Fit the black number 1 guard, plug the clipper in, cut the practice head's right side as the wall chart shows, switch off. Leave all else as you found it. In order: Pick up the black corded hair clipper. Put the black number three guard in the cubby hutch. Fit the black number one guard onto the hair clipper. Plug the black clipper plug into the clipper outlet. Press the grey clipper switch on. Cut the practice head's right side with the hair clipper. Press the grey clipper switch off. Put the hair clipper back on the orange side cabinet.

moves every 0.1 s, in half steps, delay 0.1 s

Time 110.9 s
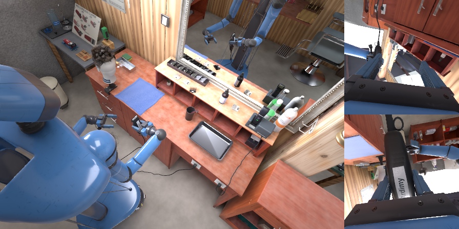C556 R459784415426539554441499419052e450785328 L412822443600498495506513599094e346785376

B497437501
B497438501
B497438501
B497439501
B497440500
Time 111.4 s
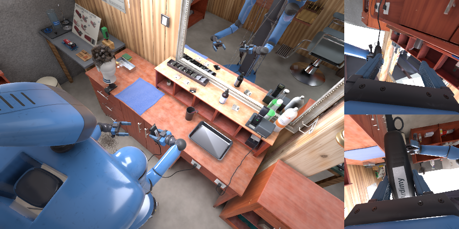C556 R492784397425539554441499419052e486785308 L446822424600498495505513599094e383785356

B498441500
B498442501
B497444501
B497446501
B498448501
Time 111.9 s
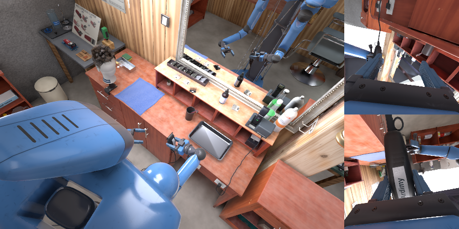C556 R518784383425539554441499419052e509785296 L471822411600498495505513599094e405785344

B498449501
B498451501
B498453501
B498456500
B498459500
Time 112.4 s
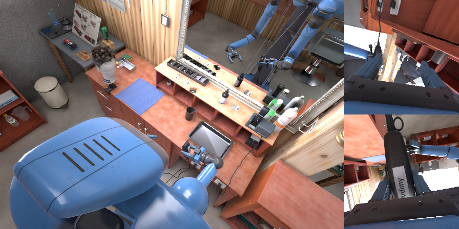C556 R544784369425539554442499419052e538785281 L497822397600498496505513599094e434785328

B498461501
B498463501
B498466500
B498469500
B499472500
